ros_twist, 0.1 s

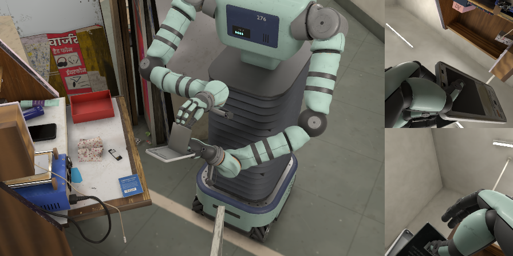R 574 2 236, 93 -3 -36, 36 -3 93, 30, tips 13 18 105, 18 61 105, 4 60 105. L 586 9 157, 80 0 61, 24 92 -32, 0, tips 36 -50 94, 17 -34 102, 4 -25 95. Camera 1336 476 1034, -64 -38 -67, -50 87 -1

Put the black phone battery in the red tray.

right_twist: {linear: {x: 0.006, y: -0.016, z: -0.004}, angular: {x: 0.01, y: 0.38, z: -0.12}}
right_gripper: {position: 0.030}
right_thumb: {thumb_x: 0.000, thumb_y: 0.014, thumb_z: 0.000}
right_index: {index_x: 0.000, index_y: -0.010, index_z: 0.000}
right_middle: {middle_x: 0.000, middle_y: 0.000, middle_z: 0.000}
left_twist: {linear: {x: 0.000, y: 0.000, z: 0.000}, angular: {x: 0.00, y: 0.00, z: 0.00}}
left_gripper: {position: 0.000}
left_thumb: {thumb_x: 0.000, thumb_y: 0.000, thumb_z: 0.000}
left_index: {index_x: 0.000, index_y: 0.000, index_z: 0.000}
left_middle: {middle_x: 0.000, middle_y: 0.000, middle_z: 0.000}
